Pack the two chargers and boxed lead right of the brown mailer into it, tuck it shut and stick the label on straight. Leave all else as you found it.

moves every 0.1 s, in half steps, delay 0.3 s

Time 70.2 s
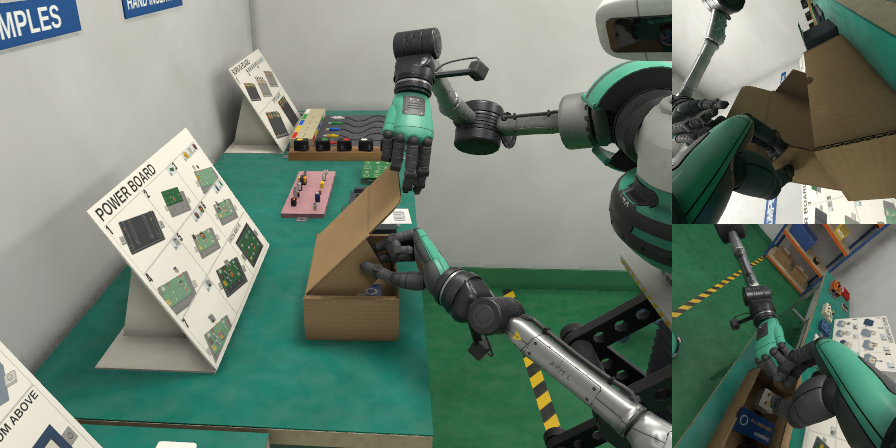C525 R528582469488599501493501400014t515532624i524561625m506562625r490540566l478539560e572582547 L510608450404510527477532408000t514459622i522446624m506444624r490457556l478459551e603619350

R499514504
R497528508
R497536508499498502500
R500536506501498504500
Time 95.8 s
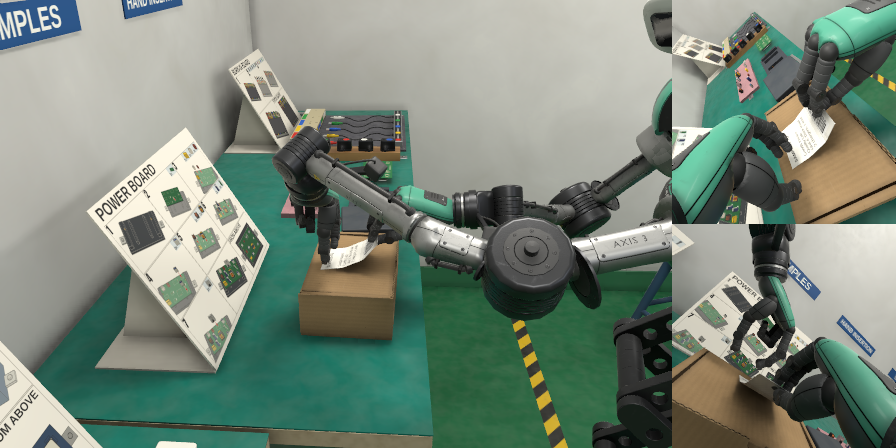C525 R515609474428568513433427509000t515541623i524552625m506552625r490543556l478541551e621621526 L494610470500600499487500401036t515479624i523428625m507427625r490460566l479461560e552581395

hold
hold
hold
hold
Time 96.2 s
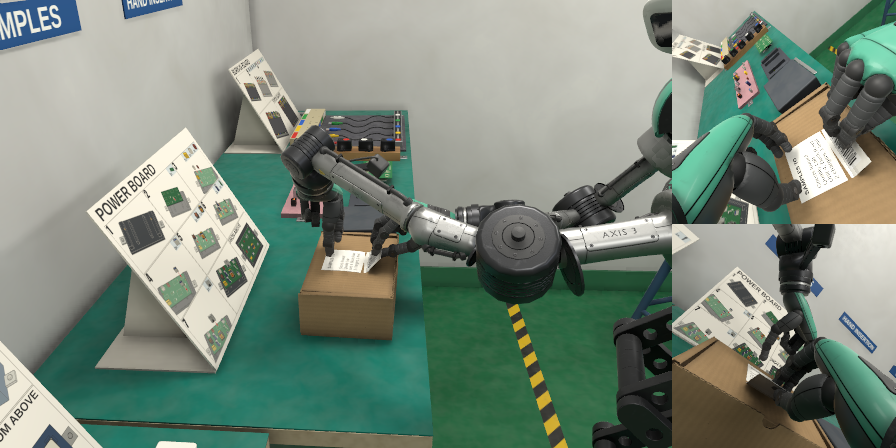C525 R516614474428568512433427509000t514541623i524552625m506552625r490543556l478541551e624623526 L496613480500600499487499401036t515479624i523428625m507427625r490460566l479461560e552581404

L500512500
L501522498
L503524499
Rt500509497i498494498m500495498 L501520498
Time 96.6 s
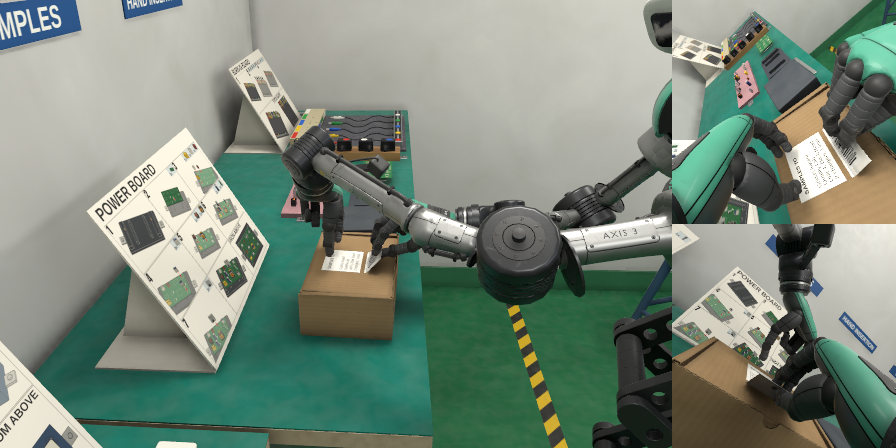C525 R516614474428568513433427509000t514541623i524552625m506552625r490543556l478541551e624623526 L496613480500600500487500401036t515479624i523428625m507427625r490460566l479461560e552581404

Rt500503499i499498499m500498499 L501518498
Rt500499500i500501500m500501500 L501514498502500501500
Rt500499500i501502500m500502500 L501512498m500500501
Rt500498500i501502500m500502500 L500512500
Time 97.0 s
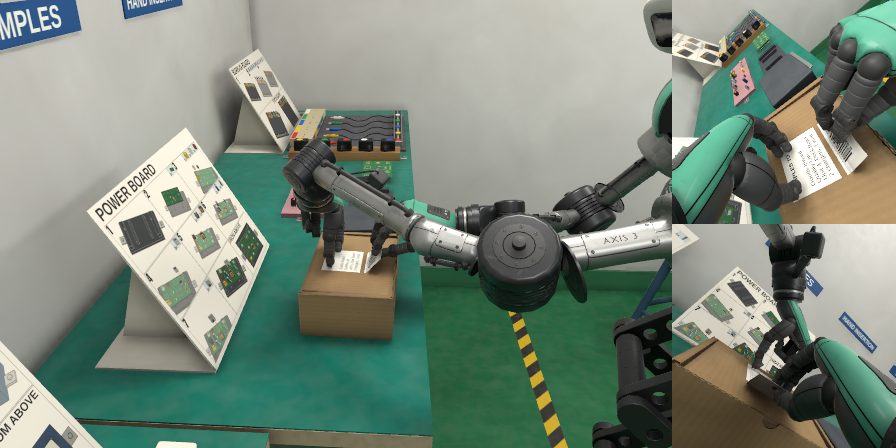C525 R516614474428568513433427509000t514541623i523552625m506552625r490543556l478541551e624623526 L496618480500600500487500401036t515479624i523428625m507427625r490460566l479461560e552583403

R500500500t500498500i500503500m500503500 L500512500
Rt500494500i500507500m500507500r500499501l500499501
Rt501489500i500509500m500510500r500500503
Rt501488500r500499504l501498505
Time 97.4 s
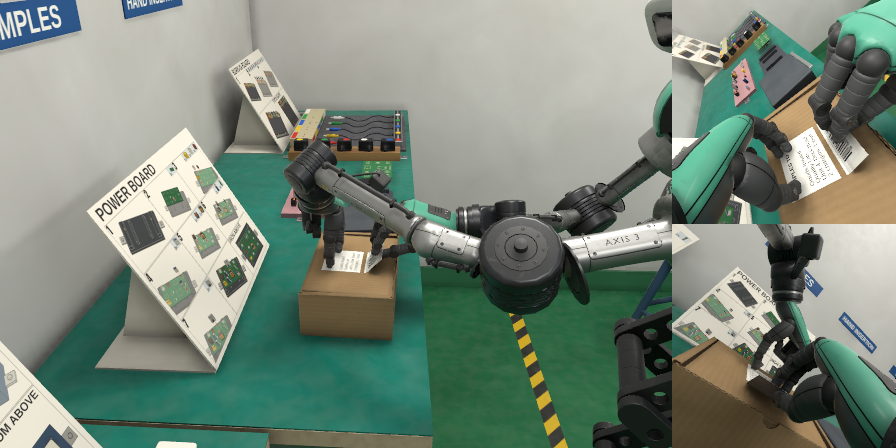C525 R517614474428568513433427509000t514538624i524554625m506554625r490543556l478541551e624623526 L496618480499600501487501401036t515479624i523428625m506428625r490460566l479461560e552584403

Rt501490500i500505501r500497505l501499504 Lt500499500
R504498499t501494500r500498506
R527498495l501500504 Lm499499501
R549496494501502498500r500501503l501500504
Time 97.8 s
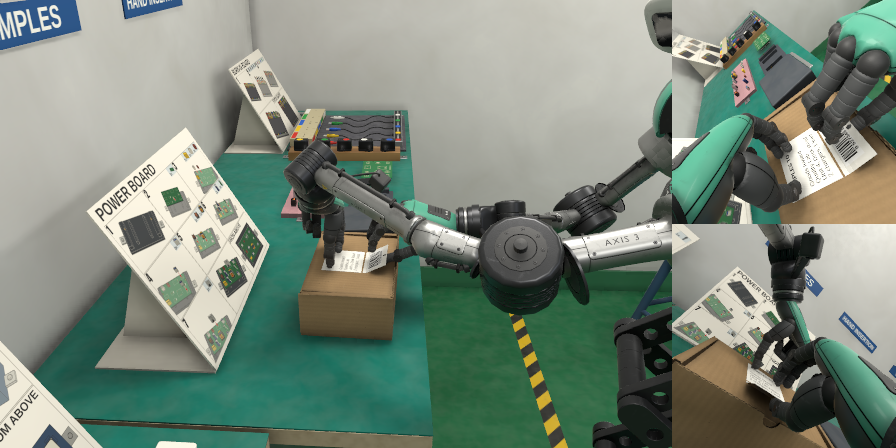C525 R516614474428568513433427509020t515528624i524562625m506564625r490542559l478539554e624623526 L496618480499600501487501401036t515479624i523428625m506428625r490460566l479461560e552584403

R547490513498510493500r500500502l501499502
R532484535495518485500t498496501l500500501 L499510497
R511482553493524478500t499501501l500500501e487494495 L499500496499500497500t496501501m500498501
R493482561492526476500t499505500e475486493 L501488496t496502501
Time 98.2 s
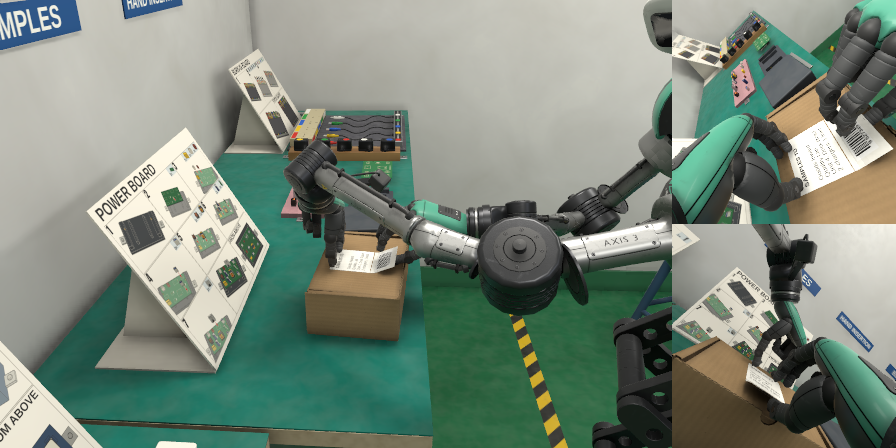C525 R522614474429569514432427510023t517527624i524564626m506564625r490541565l479539559e627625527 L496618480499600501486501401034t518477624i524428625m506428625r490460566l479461560e552584403

R484480569492516476500t500506500e475480506 L517480495499500497500t498501500m501499500
R480476574494502476500e480470533 L538480495t500500499
R476472578494490476500t500502500e482462549 L545496493m500501499
R469470580493484478500e484462550 L538512495t501500500
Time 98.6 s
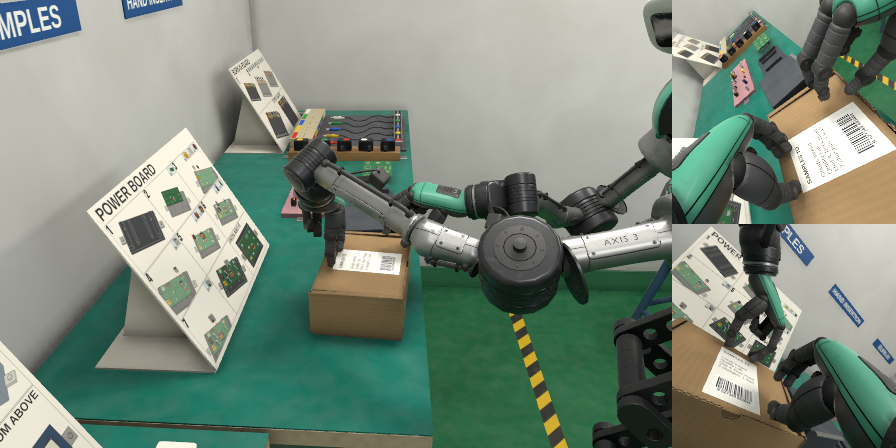C525 R524611486443579520425439526023t515526625i524564626m506564625r490540566l479539560e625624526 L497617480501600500487500401037t514479625i523428625m506427626r490460566l479461560e552584403

R466474581493482478500e486462544 L522526497m500501500
R466476577495482479500 L507528498
R472476566493482483500 L500514500
R479482552495486485500 L501510498
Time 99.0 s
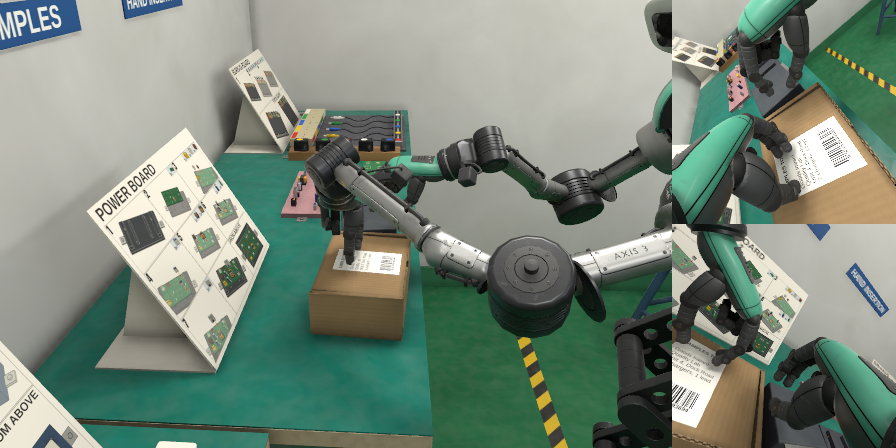C525 R518606503456589513414454522020t515529624i524564626m506564625r490540566l479539560e621617535 L505617478501600500487500401036t515478624i524428625m506427625r490460566l479461560e553587396

R487490529 L501500498
L505486498m500499501
R498500499500500500500 L521480495
L538480495
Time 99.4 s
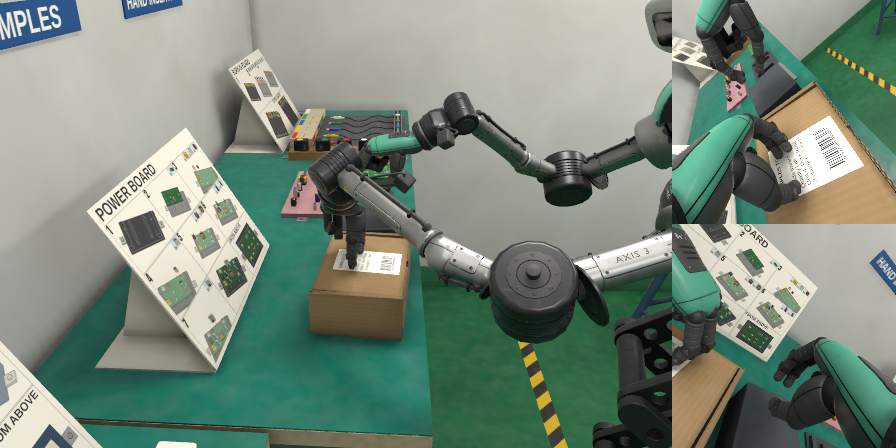C525 R513602515466594506407466513020t515529624i524564626m506564625r490540566l479539560e618609541 L506618478500600500487500401036t514479624i524428625m506428625r490460566l479461560e554588395

R503498499 L543498494
L536514496
L522526497e507508481
L509524499e503504491
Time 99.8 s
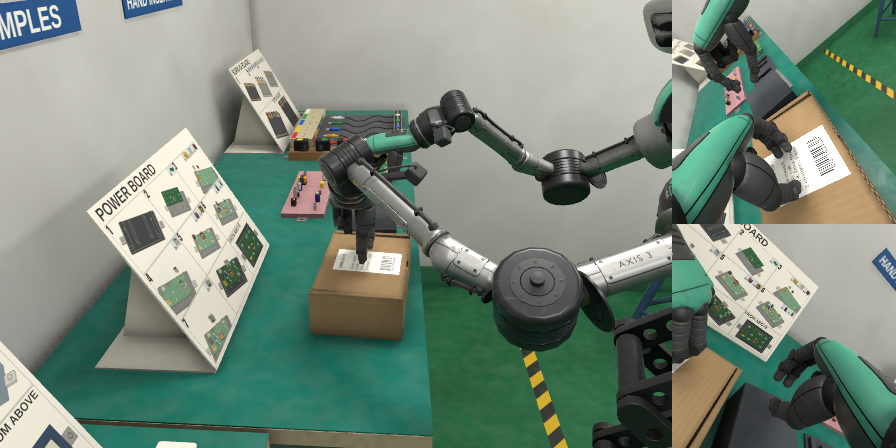C525 R513602516466594505407466513020t515529624i524564626m506564625r490540566l479539560e618608541 L511615477501600500487500401036t515478624i524428625m506427626r490460566l479461560e554589392

L501514498
L501512498498502499500
hold
Lm501499500
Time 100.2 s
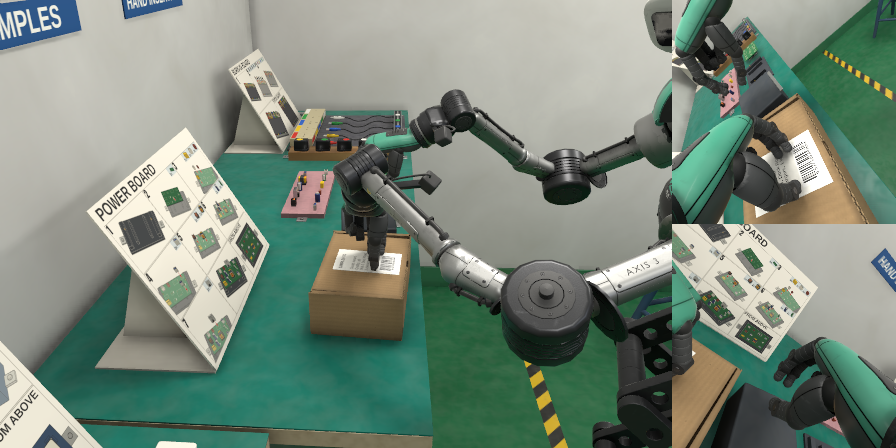C525 R513601516466594505407466513020t515529624i524564626m506564625r490540566l479539560e618608541 L515618477500600501487501401036t515479624i524428625m506428625r490460566l479461560e556591387

hold
L501500498498502499500m501499501
L501490498498504499500t501501500
L504484499
L511484498
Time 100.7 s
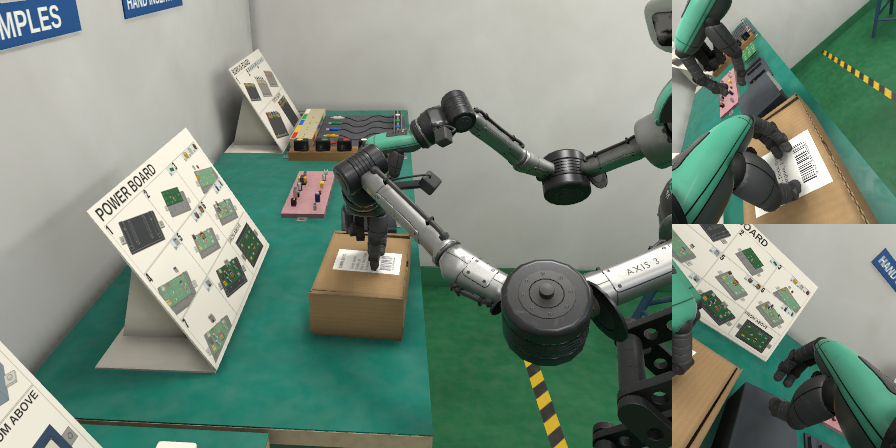C525 R513602516466594505407466513020t515529624i524564626m506564625r490540566l479539560e618608541 L515618477500600500486500401035t515478624i524428625m506428625r490460566l479461560e556591388

L524494498
L532504499
L526514499t499500500
L515520499
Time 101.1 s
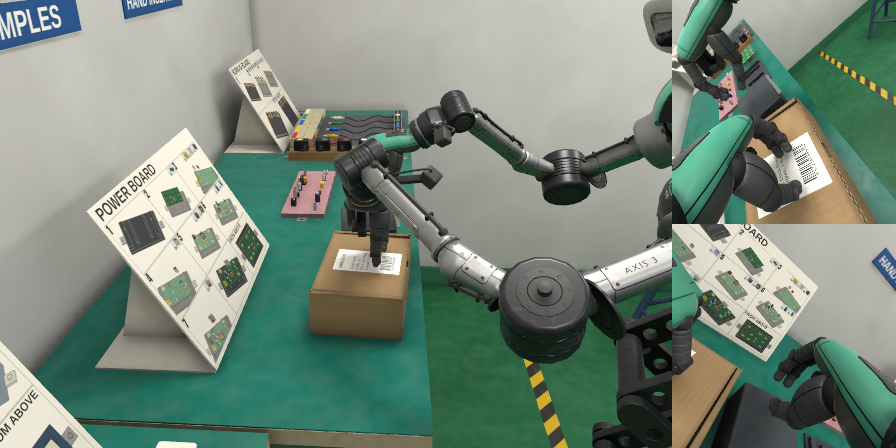C525 R513602516466594505407466513020t515529624i524564626m506564625r490540566l479539560e618608541 L516616477500600500484500401037t515479624i524428625m507427626r490460566l479461560e555590388

L506524500
L504524499
L503524499t500499500
Lm500499501
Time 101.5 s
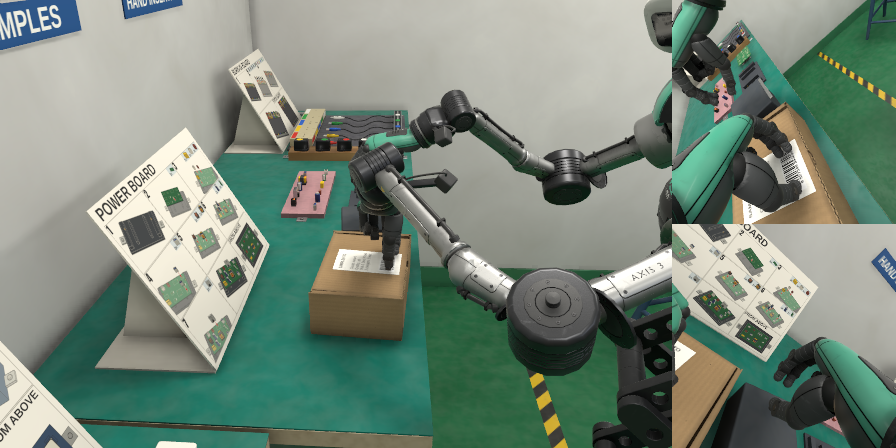C525 R513602516466594505407466513020t515529624i524564626m506564625r490540566l479539560e618608541 L521618477500600500484500401037t515479624i524428625m507428625r490460566l479461560e557592385

Lm500498501
Lt502499500
L499520497t502498500
L499500497
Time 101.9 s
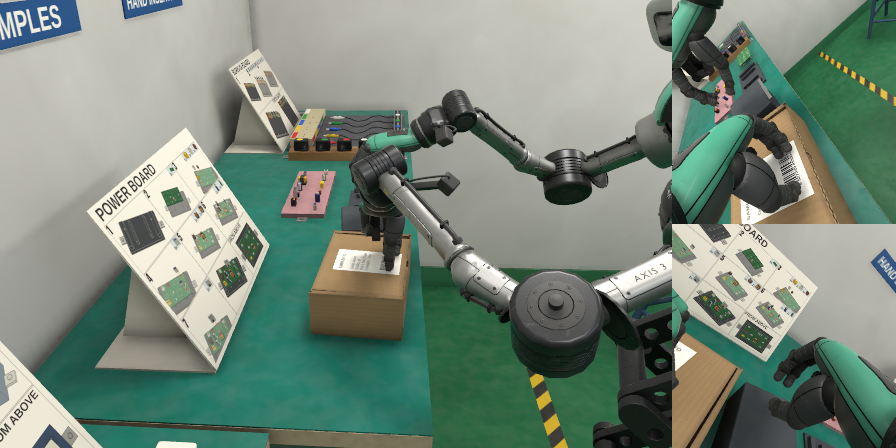C525 R513601515466594505407466513020t515529624i524564626m506564625r490540566l479539560e618608541 L522619477499600500485500401036t514480624i523428625m506429625r490460566l479461560e557592384

L500476494
L497450473t501502501i500498501m500497501
L494436447t500507500i500494500m500494500
L492450423t499509500i500492500m500492500
L488466409t499508500i500493500
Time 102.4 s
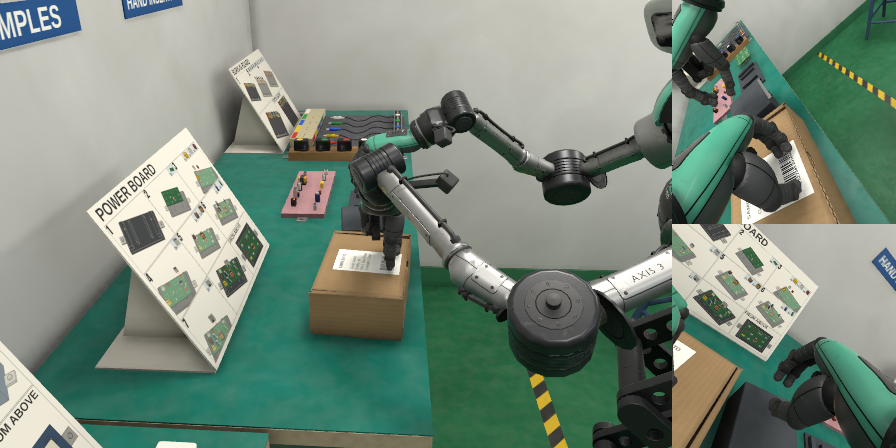C525 R513602516466594505407466513020t515529624i524564626m506564625r490540566l479539560e618609541 L522617476501600499484500401036t516478624i523428625m506427626r490460566l479461560e557592385

L486476403i500496500e518480438
L485476405
L487476408
L489478413
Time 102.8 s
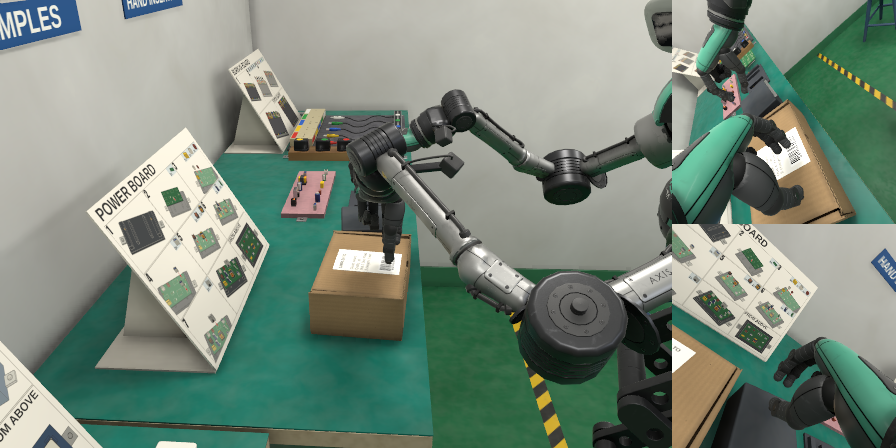C525 R513601516466594505407466513020t515529624i524564626m506564625r490540566l479539560e618608541 L520607461500600500484500401052t515486624i524420626m506420626r490460566l479461560e559588375

L491484431
L494488451
L496494475
L498498493498500499500
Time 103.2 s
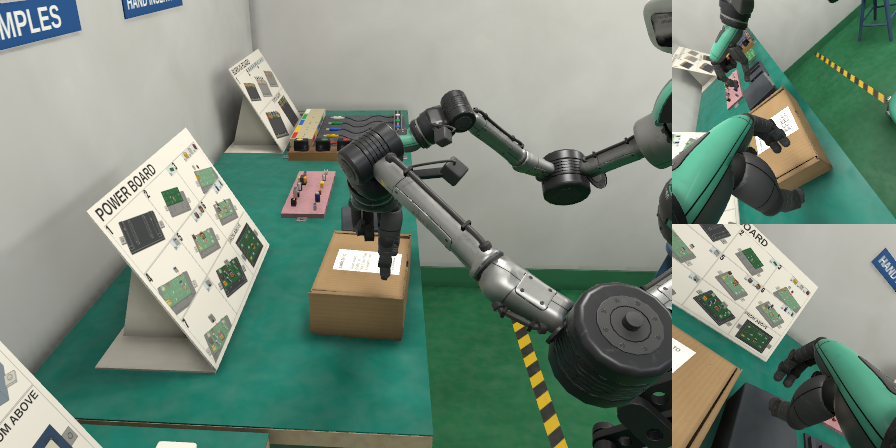C525 R513602516466594505407466513020t515529624i524564626m506564625r490540566l479539560e618609541 L516602441500600500484500401055t515488625i524418625m506419626r490460566l479461560e564584363

hold
hold
hold
hold
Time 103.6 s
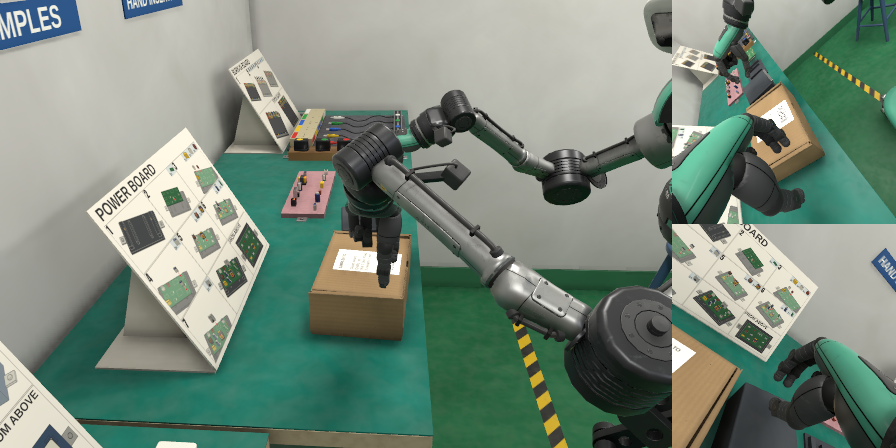C525 R513602516466594505407466513020t515529624i524564626m506564625r490540566l479539560e618609541 L515600435501600500484500401055t515488625i524418625m506419626r490460566l479461560e565583360

hold
hold
hold
hold
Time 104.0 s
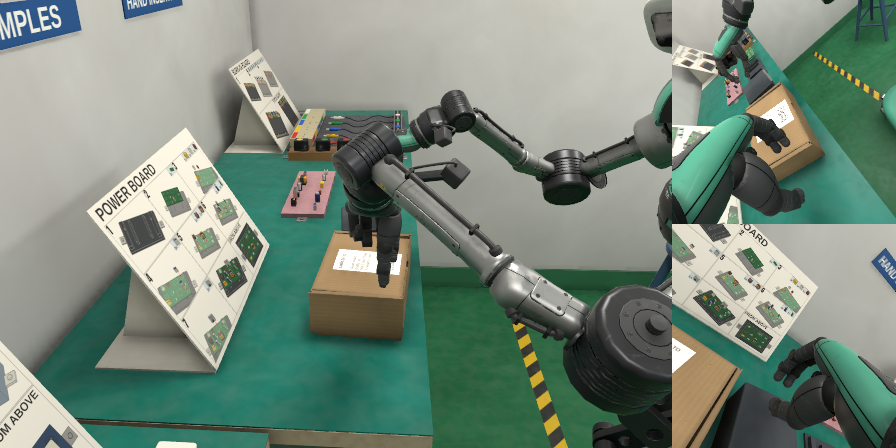C525 R513602516466594505407466513020t515529624i524564626m506564625r490540566l479539560e618609541 L515600435501600499484499401055t515488625i524418625m506419626r490460566l479461560e565583360

hold
hold
hold
hold
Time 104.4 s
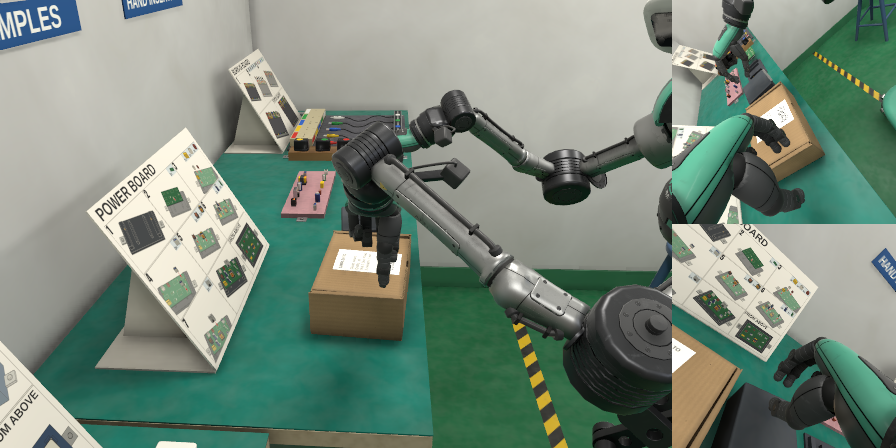C525 R513602516466594505407466513020t515529624i524564626m506564625r490540566l479539560e618609541 L515600435501600499484499401055t515488625i524418625m506419626r490460566l479461560e565583360

done
